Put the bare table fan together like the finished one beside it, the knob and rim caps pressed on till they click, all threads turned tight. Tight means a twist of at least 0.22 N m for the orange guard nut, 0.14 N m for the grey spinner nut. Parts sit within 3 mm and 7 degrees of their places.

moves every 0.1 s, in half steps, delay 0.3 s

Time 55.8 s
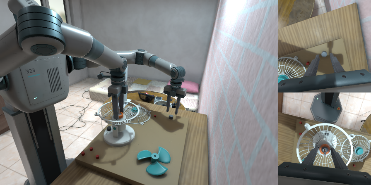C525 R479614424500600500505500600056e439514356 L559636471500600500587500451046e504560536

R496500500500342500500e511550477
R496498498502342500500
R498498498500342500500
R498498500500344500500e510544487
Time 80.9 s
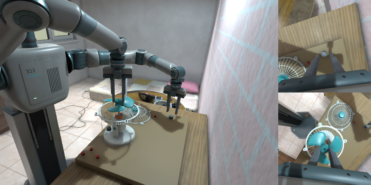C525 R479594424500600500600500508035e430495361 L559636471500600500587500451046e504560536

hold
hold
hold
R498508500 L496516500
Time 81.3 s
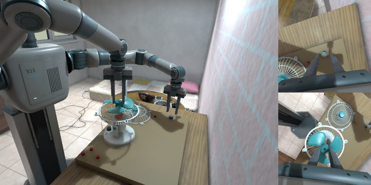C525 R479596424500600500600500508035e430495361 L559636471500600500587500451046e504560536

R498520500 L494536501500498498500
R496534500 L494550501
R496542500 L496550502
R496540498 L498536500
R496534500 L496522500
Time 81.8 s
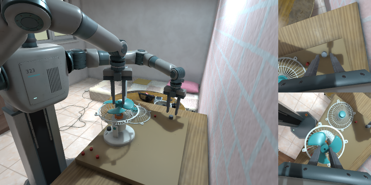C525 R479597424500600500600500508035e431496362 L558639471500600500587500451046e504562536

R498524500
R496516500
R498508500 L498498500
hold
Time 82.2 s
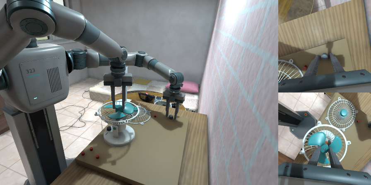C525 R479604424500600500600500508035e433499362 L558646471500600500587500452046e504564536

hold
hold
R496498500500500498513 L496498500500500500460
L496498500500500500460
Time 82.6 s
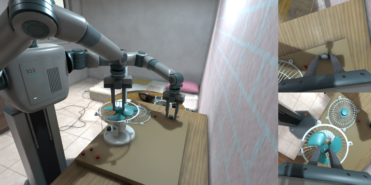C525 R479606424500600500600500508035e433499362 L558646471500600500587500452046e504564536

L498498500500500500469
hold
R498496498 L498494500
R498484498 L498482500
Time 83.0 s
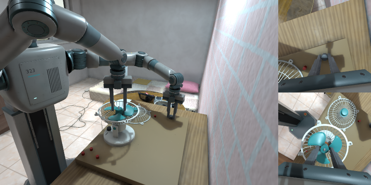C525 R479606424500600500600500508048e433499362 L558646471500600500587500451028e504564536

R496468498 L496462500500498500500
R491444491 L493432495500490500500
R482424478 L483406492500476500500e502462502
R467416450 L464384480500450500500
R451418422 L443374467500426500500
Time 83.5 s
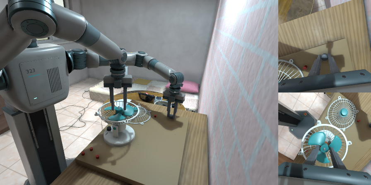C525 R479603423500600500600500508048e432497361 L558643472500600500588500452028e504563536

R435436398 L423380453500408500500
R429452385 L408394445500398502500
R425470379 L400414440500394502500
R425480379 L396430440500390502500e508470481
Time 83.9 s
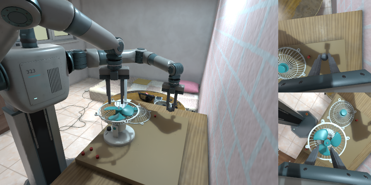C525 R474590415501600500600499507048e422490351 L553625468501600500598499479028e503555538

R423488379 L396442440500390502500e511470475
R423490379498500502500 L396446438500388502500e511470475
R423492379 L394450438498388502500e514474465
R425492379 L394452438498388502500e514472461
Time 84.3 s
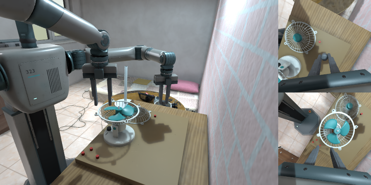C525 R463585396501600501600499508048e407486333 L537611459501600500593499537028e504550536

R430492389 L394452438500388502500e513448457
R439494402 L394452438500390502500e508418451
R449494422 L394450438500390502500e506412446
R462496441 L393450435500390502500e507420440
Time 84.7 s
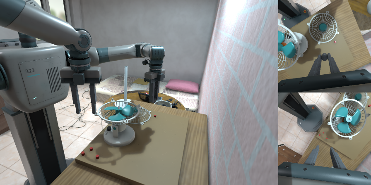C525 R451584376501600500600499508048e391487318 L521603449501600500553499584028e505545531

R472496461 L387450433498390502500e508432430
R485498476 L381452430498392502500e507434418
R491498487 L381462430498398502500e504434412
L387476435500412502500
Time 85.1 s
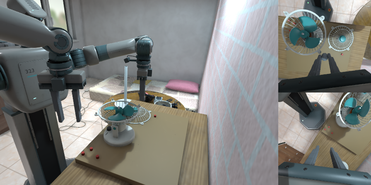C525 R443583364501600500600499508048e381490310 L504596439501600500495500600028e506531522

L406496445500432502500
L430516460500452502500
R498498502 L458528477498470502500
L479530490
